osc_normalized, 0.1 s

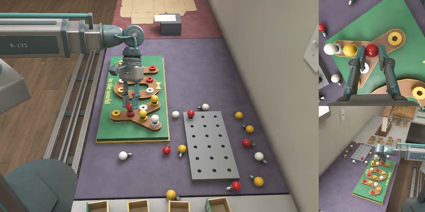R 364 -382 842, -43 -30 -85, -28 94 -19, 24. Base. Camera -62 -899 1457, 54 49 -69, 67 -74 0

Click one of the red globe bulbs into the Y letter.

[-0.002, -0.002, -0.025, 0.000, 0.000, 0.000, 0.99, 0.000, 0.000, 0.000]
